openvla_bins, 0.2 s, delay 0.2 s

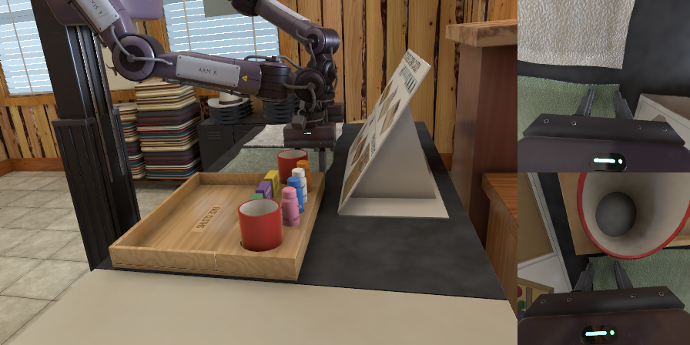R 123 7 944, 9 94 32, -96 0 28, 36. L 185 -73 1158, 9 94 32, 96 0 -28, 35. Base. Camera 341, -9 -94 -33

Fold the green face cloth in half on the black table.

128 128 128 128 128 128 68 128 128 128 129 128 128 71 128 128 128
